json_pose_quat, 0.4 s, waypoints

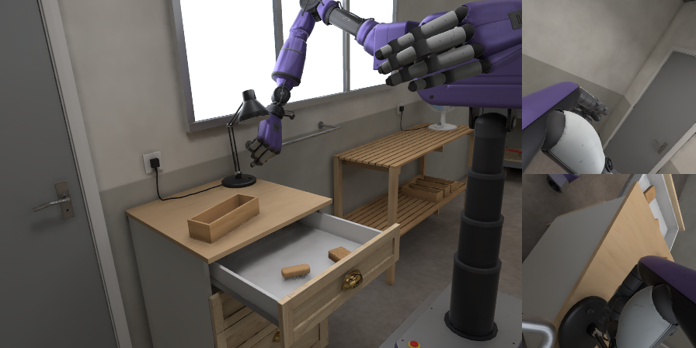R 432 -869 224, 37 -60 -71, 42 79 -45, 0, tips 37 77 140, 30 84 218, 11 76 130, -17 70 116, -38 68 104. L 728 27 680, 12 -91 -39, -99 -9 -8, 168, tips 26 18 216, 37 -182 218, 7 -183 219, -22 -184 213, -49 -181 180. Camera 1554 448 710, -63 -71 -30, -73 68 -7
{"right": {"position": [0.432, -0.869, 0.224], "rotation": [0.249, 0.151, 0.911, -0.290], "gripper": 0.000, "thumb": [0.037, 0.077, 0.140], "index": [0.030, 0.084, 0.218], "middle": [0.011, 0.076, 0.130], "ring": [-0.017, 0.070, 0.116], "little": [-0.038, 0.068, 0.104]}, "left": {"position": [0.728, 0.027, 0.680], "rotation": [0.346, 0.603, -0.577, 0.428], "gripper": 0.168, "thumb": [0.026, 0.018, 0.216], "index": [0.037, -0.182, 0.218], "middle": [0.007, -0.183, 0.219], "ring": [-0.022, -0.184, 0.213], "little": [-0.049, -0.181, 0.180]}}

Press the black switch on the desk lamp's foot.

{"right": {"position": [0.446, -0.887, 0.204], "rotation": [0.239, 0.177, 0.904, -0.306], "thumb": [0.036, 0.077, 0.140]}, "left": {"position": [0.728, 0.027, 0.679], "rotation": [0.347, 0.602, -0.578, 0.428]}}
